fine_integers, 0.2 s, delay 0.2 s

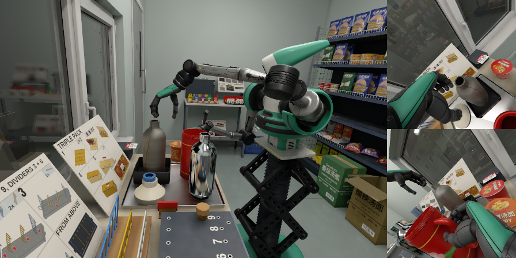R 466 -46 160, 12 98 -13, 99 -12 0, 27, tips 15 26 125, 21 67 125, 4 68 125, -13 68 122, -27 70 109. L 618 78 313, 0 0 -100, -95 32 0, 57, tips 15 -11 125, 21 -83 125, 4 -83 125, -13 -83 122, -28 -85 110. Base. Camera 702 979 519, -22 -93 -28, -98 21 6
46571,-4606,15954,-13964,-12402,-12305,2662,1486,2581,12477,2094,6725,12536,376,6761,12546,-1303,6834,12164,-2704,7048,10921,61753,7776,31293,-18310,25485,-44,5677,1516,-1091,12480,2078,-8279,12490,363,-8257,12524,-1280,-8301,12186,-2801,-8513,10953,0,0,0

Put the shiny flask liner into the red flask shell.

46576,-4608,15920,-13972,-12397,-12304,2679,1496,2567,12479,2091,6760,12543,378,6769,12543,-1301,6841,12161,-2707,7029,10920,54940,14436,31072,-17993,25733,55,5660,1483,-1164,12396,2083,-8295,12491,366,-8274,12527,-1276,-8318,12188,-2792,-8511,10955,5,-7,1
